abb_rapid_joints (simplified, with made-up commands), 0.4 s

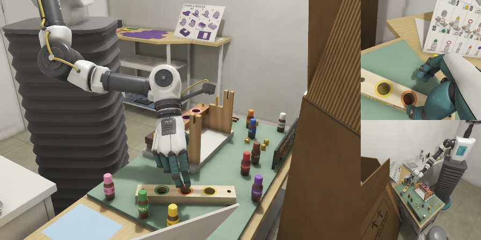R joints 9 29 73 -9 -73 96, 427 -561 86, 21 -1 -98, -5 -100 0, 51, tips 15 14 124, 24 80 125, 7 80 126, -10 41 66, -21 39 60. Torso joints 450. Base. Camera 440 -1154 513, -3 90 -43, 100 4 0
MoveAbsJ [9.5,29.4,72.9,-8.8,-72.8,96.3], v10, fine, tool0;
g_MoveTo 51.3;
Set_thumb [15.4,13.7,124.4];
Set_index [23.8,80.2,125.2];
Set_middle [6.8,79.8,125.6];
Set_ring [-9.7,40.7,66.2];
Set_little [-21.1,38.8,59.7];
Set_torso [450.1];
Set_base [0.0,0.0,0.0];

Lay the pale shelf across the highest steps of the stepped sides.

MoveAbsJ [7.0,28.8,70.5,-9.4,-63.8,97.6], v80, fine, tool0;
Set_middle [6.8,79.9,125.6];
Set_ring [-9.8,40.7,65.7];
Set_little [-20.8,38.7,59.7];
Set_base [-0.1,0.0,0.0];
